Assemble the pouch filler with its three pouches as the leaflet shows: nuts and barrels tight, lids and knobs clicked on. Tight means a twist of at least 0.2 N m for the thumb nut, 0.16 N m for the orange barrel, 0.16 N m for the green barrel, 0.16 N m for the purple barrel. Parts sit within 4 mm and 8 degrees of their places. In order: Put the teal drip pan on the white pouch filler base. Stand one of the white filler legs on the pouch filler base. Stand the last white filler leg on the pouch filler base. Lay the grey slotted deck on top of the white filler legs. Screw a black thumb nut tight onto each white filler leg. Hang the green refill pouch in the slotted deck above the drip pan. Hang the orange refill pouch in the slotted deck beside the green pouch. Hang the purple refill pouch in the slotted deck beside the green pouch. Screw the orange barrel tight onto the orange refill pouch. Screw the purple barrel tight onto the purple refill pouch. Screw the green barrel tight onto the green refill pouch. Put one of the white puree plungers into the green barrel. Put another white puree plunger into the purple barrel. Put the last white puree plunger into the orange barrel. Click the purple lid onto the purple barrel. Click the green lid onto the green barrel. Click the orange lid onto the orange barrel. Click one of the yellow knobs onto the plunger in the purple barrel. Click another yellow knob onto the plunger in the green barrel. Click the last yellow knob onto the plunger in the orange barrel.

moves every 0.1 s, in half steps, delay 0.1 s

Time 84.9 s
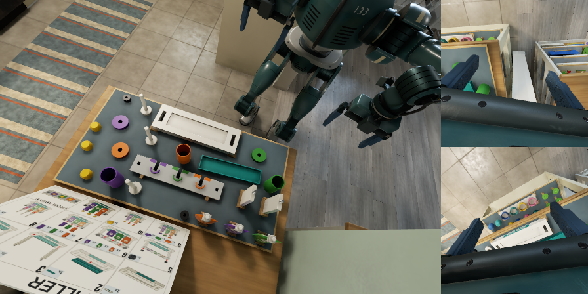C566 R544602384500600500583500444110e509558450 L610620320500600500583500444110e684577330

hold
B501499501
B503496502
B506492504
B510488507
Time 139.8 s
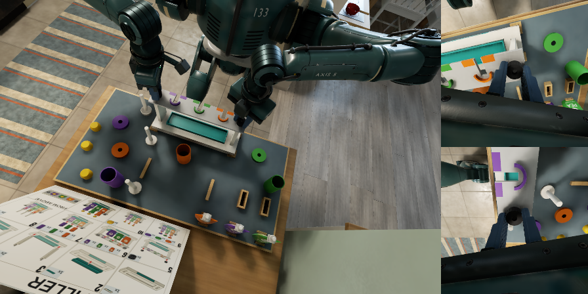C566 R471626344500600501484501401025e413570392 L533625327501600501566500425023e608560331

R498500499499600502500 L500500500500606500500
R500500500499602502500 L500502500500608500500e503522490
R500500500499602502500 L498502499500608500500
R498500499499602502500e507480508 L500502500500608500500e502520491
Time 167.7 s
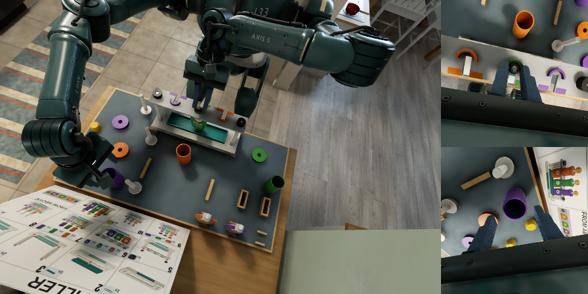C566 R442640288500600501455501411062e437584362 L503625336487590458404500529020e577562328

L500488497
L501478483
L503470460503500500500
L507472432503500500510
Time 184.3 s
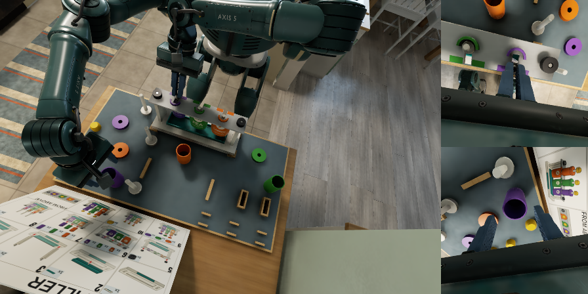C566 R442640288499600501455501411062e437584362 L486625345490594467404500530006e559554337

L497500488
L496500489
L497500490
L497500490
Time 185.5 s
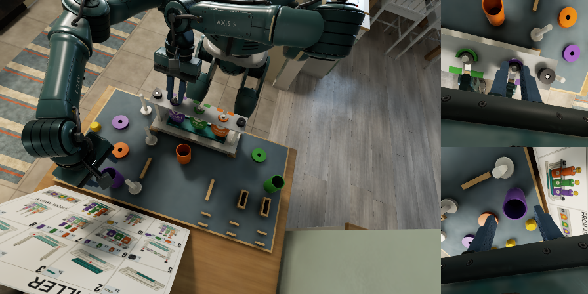C566 R442640288500600501455501411062e437584362 L485625341490594467404500529020e560556336

L500492500
L500482497500498500500e504488505
L504472482506486499500e506488505
L511466463511470499540
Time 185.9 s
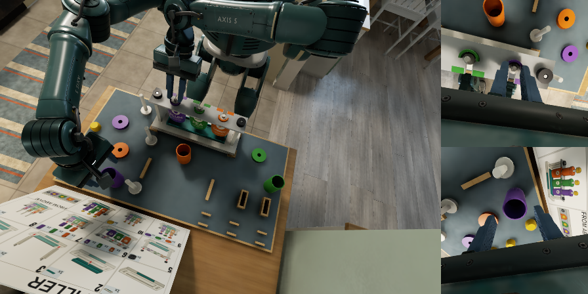C566 R442640288500600501455501411062e437584362 L485623341490594467404500528020e560555336

L518474438520446498540
L522490416528426499539
L522518406530420503500e510536475
L520546412526426505500e509544472
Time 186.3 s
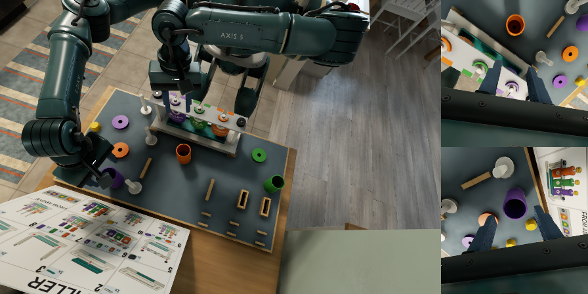C566 R442640288500600501455501411062e437584362 L489618325503599484402499481045e562557334

L514568430519440508500e509550469
L509582449514456508500e509550472
L506570469508472506500
L502548484503486502500
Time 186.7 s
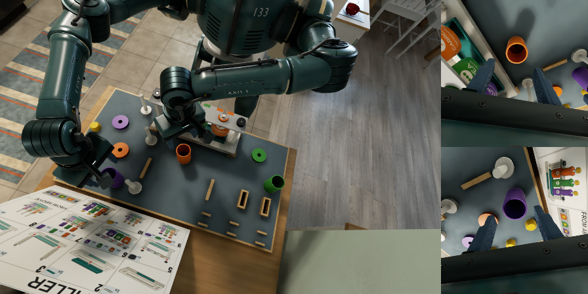C566 R442640288499600501455501411062e437584362 L492634311501600499418500443062e564568327

L501526493502494501500
hold
hold
hold
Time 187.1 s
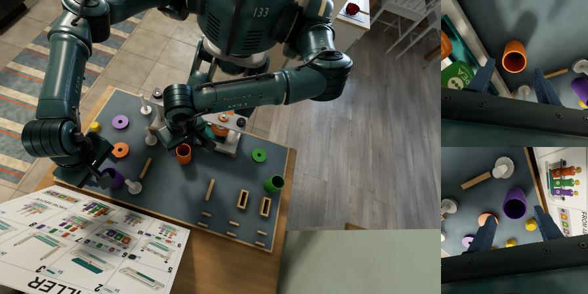C566 R442640288500600501455501411062e437584362 L492639310500600501421501439062e565572326

hold
L500520500
L500538500
L500548500
L500546500e495518496
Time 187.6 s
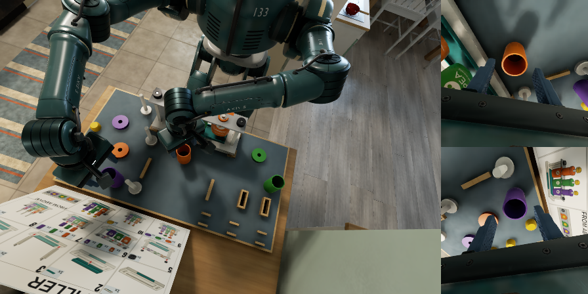C566 R442640288500600501455501411062e437584362 L492643310500600500420500439062e564574325

L500536500e496510499
L500522500499500502460
L500512500499500502460
L500504500500500500460
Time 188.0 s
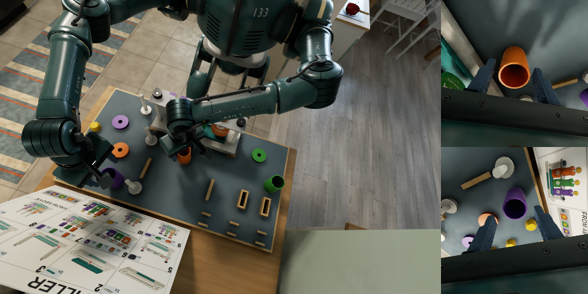C566 R442640288500600501455501411062e437584362 L492651310500600500420500439056e564577324

L500500500500500500460
L500498500500500500490
L500498500500500500490
L500498500500500500490
L500488500
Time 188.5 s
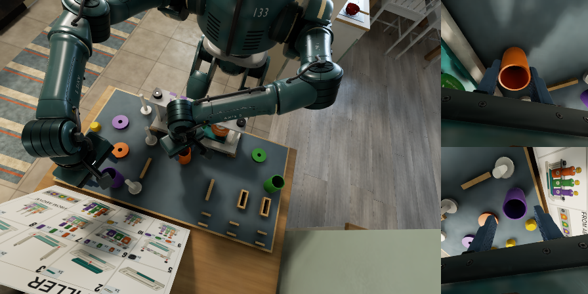C566 R442640288500600501455501411062e437584362 L492651310500600500420500439044e564577324

L502472501500498500500
L506446505500492500500
L511420509500482500500
L519398512500472500500e523440516
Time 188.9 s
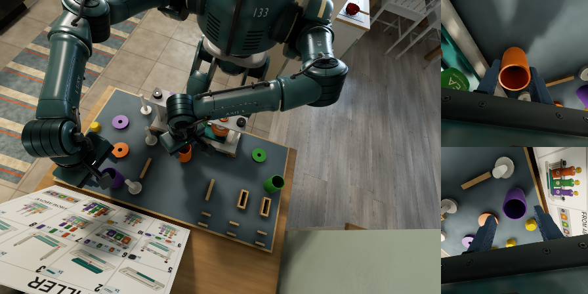C566 R442640288500600501455501411062e437584362 L492647310500600500421500438044e565574325

L525386517501462498500e526430522
L531386522501450498500e530432526
L538398527500438500500e538436527
L547420534500426500500e546442528
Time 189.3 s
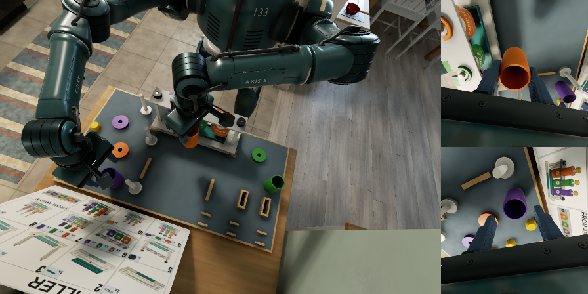C566 R442640288500600501455501411062e437584362 L498620314500600500444500417044e571560329

L553440539503414500500e552446531
L558464543503404500500e558450533
L561482542500402500500e560454534
L556500539500410500500e553464533
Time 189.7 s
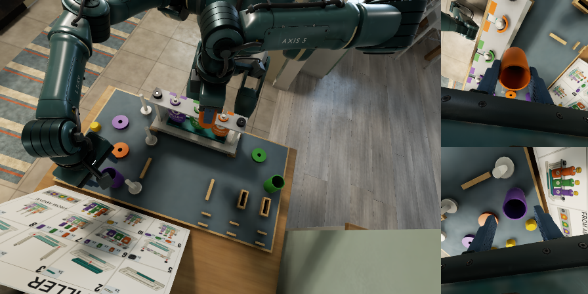C566 R442640288500600501455501411062e437584362 L509607322500600500505500400044e583547336

L547512534503424500500e542474528
L532518525503448500500
L517516514500470500500
L506508505500486500500
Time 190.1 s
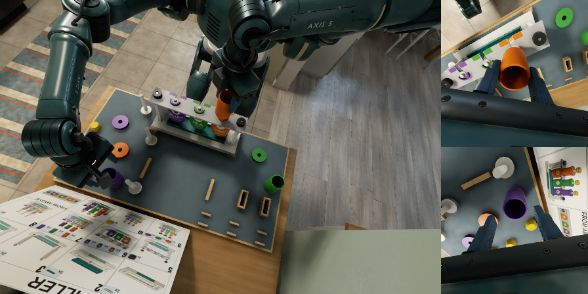C566 R442640288500600501455501411062e437584362 L519608330500600500558500418044e593541343

L502502501
hold
hold
L500510500
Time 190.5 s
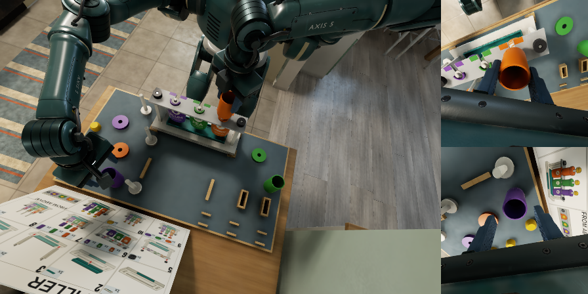C566 R442640288500600501455501411062e437584362 L520609330500600500563500422044e594541343

L502518501
L503518500
L501516498
L500514500
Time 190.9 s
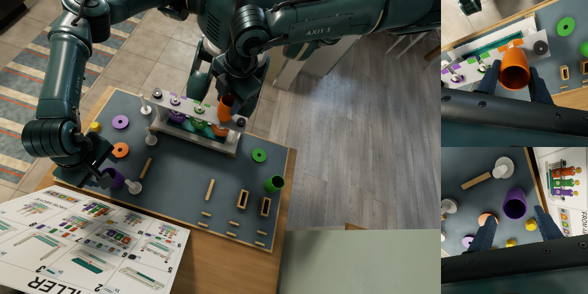C566 R442640288499600501455501411062e437584362 L521613330500600500563500422044e594542342

L499512502
L500508500
L500506500
hold
hold
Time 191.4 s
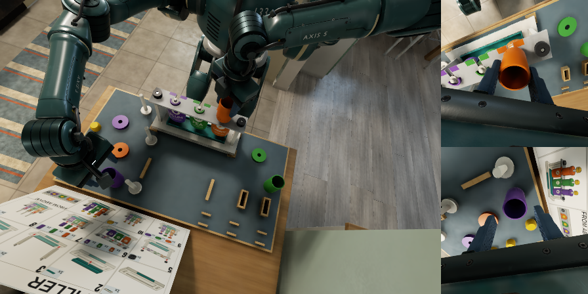C566 R442640288499600501455501411062e437584362 L521615331500600500563500422044e593543341

L500504500500530500500e499506494
L500504500500564500500
L501506498500588500500e507528475
L501506498500604500500
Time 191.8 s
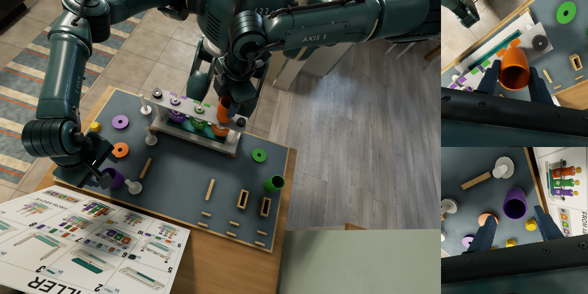C566 R442640288500600501455501411062e437584362 L521615331500600500543500410044e594544340

L501506498500610500500e507534475
L501506498500612500500
L501506498500612500500e503532477
L501506498500612500500
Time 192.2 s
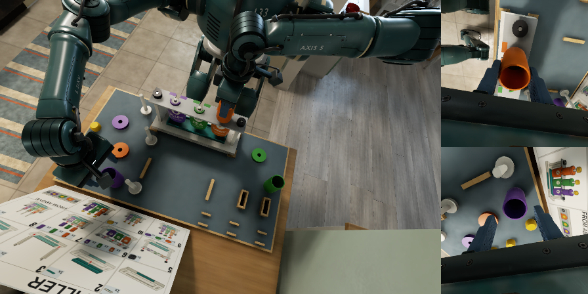C566 R442640288500600501455501411062e437584362 L521615331500600500464500407044e595552334

L501506498500610500500e503530480
L501504498500610500500
L501504498500612500500e501530483
L501504498500612500500
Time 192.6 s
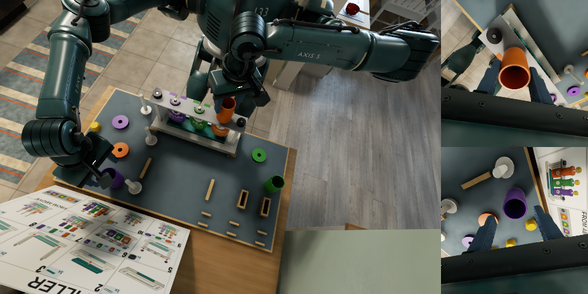C566 R442640288500600501455501411062e437584362 L520615331500600500406500465044e596558330

L501504498500612500500e499530484
L501504498500612500500
L501504498500610500500e499526489
L501504498500606500500
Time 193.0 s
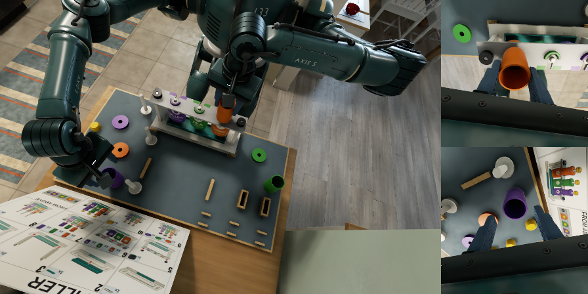C566 R442640288500600501455501411062e437584362 L520615331500600500417500556044e596564326

L501504498500586500500
L501504498500562500500e499512494
L501504498500534500500
hold
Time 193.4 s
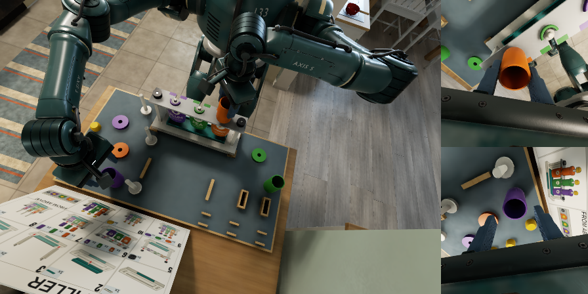C566 R442640288500600501455501411062e437584362 L520615330500600501458499591044e595568325

hold
hold
L500500500
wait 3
L500500500500500500510
hold
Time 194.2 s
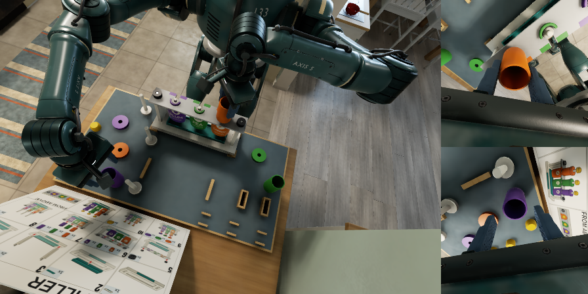C566 R442640288500600501455501411062e437584362 L520615331500600501463500593044e595568325

hold
hold
L500500500500488500500
L500502500500460500500
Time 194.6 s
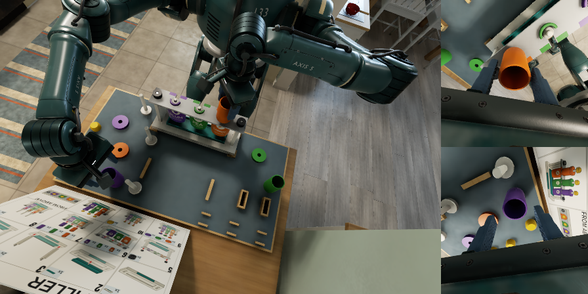C566 R442640288499600501455501411062e437584362 L520615331500600500462500592054e595568325

L500502500500432500500e502484507
L500500500500412500500
L500498500500400500500e501476511
L500500500500396500500
